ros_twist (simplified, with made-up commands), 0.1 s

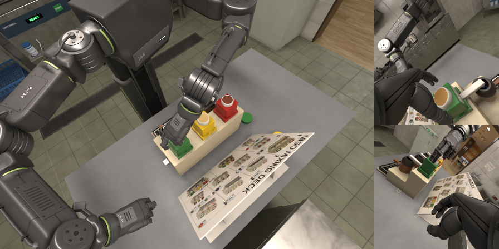R 448 -449 201, 0 0 -100, 34 94 0, 22, tips 13 22 104, 20 57 105, 6 56 105, -9 34 55, -18 33 50. L 402 -224 245, -2 1 -100, 24 97 0, 73, tips 13 4 105, 20 -83 106, 6 -82 106, -8 -34 53, -18 -32 48. Base. Camera 607 -358 750, -35 33 -88, 80 60 -10

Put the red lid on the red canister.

right_twist: {linear: {x: 0.000, y: 0.000, z: 0.000}, angular: {x: 0.00, y: 0.00, z: 0.00}}
right_gripper: {position: 0.022}
right_thumb: {thumb_x: 0.000, thumb_y: 0.000, thumb_z: 0.000}
right_index: {index_x: 0.000, index_y: 0.000, index_z: 0.000}
right_middle: {middle_x: 0.000, middle_y: 0.000, middle_z: 0.000}
right_ring: {ring_x: 0.000, ring_y: 0.000, ring_z: 0.000}
right_little: {little_x: 0.000, little_y: 0.000, little_z: 0.000}
left_twist: {linear: {x: -0.045, y: 0.087, z: 0.124}, angular: {x: 0.00, y: -0.01, z: 0.35}}
left_gripper: {position: 0.074}
left_thumb: {thumb_x: 0.000, thumb_y: 0.000, thumb_z: 0.000}
left_index: {index_x: 0.000, index_y: 0.000, index_z: 0.000}
left_middle: {middle_x: 0.000, middle_y: 0.000, middle_z: 0.000}
left_ring: {ring_x: 0.000, ring_y: 0.001, ring_z: 0.015}
left_little: {little_x: -0.002, little_y: -0.001, little_z: 0.009}
cmd_vel: {linear: {x: 0.000, y: 0.000}, angular: {z: 0.00}}
